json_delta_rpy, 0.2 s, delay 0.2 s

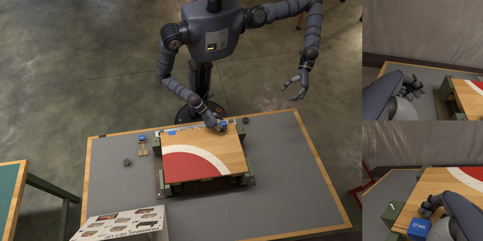R 435 -49 198, 11 71 -69, 99 -14 1, 48, tips 15 15 125, 24 79 125, 6 79 126, -10 41 65, -22 39 59. L 460 272 388, 7 -74 -67, -99 -11 1, 50, tips 15 -14 124, 21 -79 125, 4 -79 125, -13 -80 121, -28 -82 110. Base. Camera 1003 -405 1339, -50 10 -86, 27 96 -5

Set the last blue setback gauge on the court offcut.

{"right": {"position": {"x": -1.7, "y": -9.2, "z": 20.2}, "ring": {"ring_x": 0.1, "ring_y": -0.2, "ring_z": 1.2}}}
